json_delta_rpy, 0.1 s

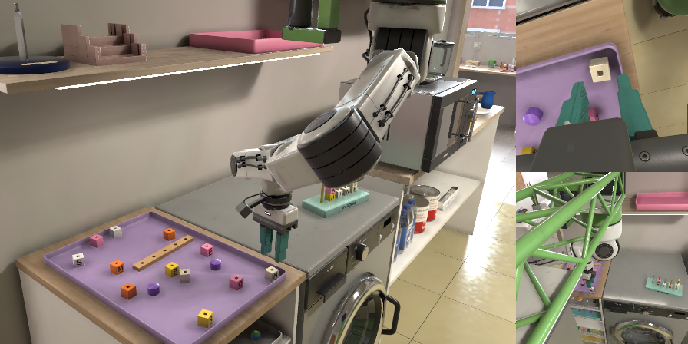R 495 174 77, 0 0 -100, -100 3 0, 33. Base. Camera -88 896 624, 62 -70 -35, -74 -67 3

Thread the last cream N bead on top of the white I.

{"arm": {"position": {"x": 0.9, "y": 0.5, "z": -5.3}}}
